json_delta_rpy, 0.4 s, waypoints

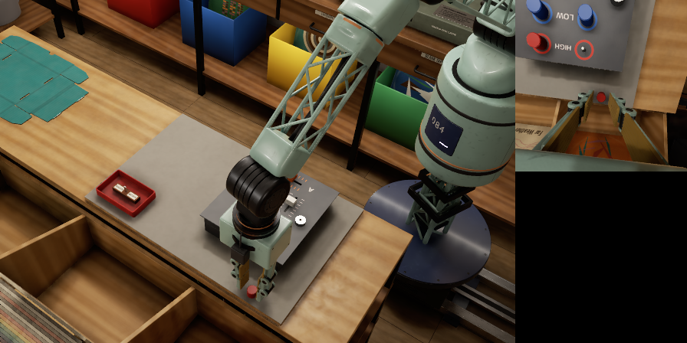R 911 219 53, 0 0 -100, -43 90 0, 40. Base. Camera 1253 761 1154, -35 -56 -75, -87 49 4

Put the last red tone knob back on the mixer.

{"arm": {"position": {"x": 0.0, "y": 0.0, "z": -13.0}, "rotation": {"roll": 0.1, "pitch": -0.1, "yaw": 0.0}}}
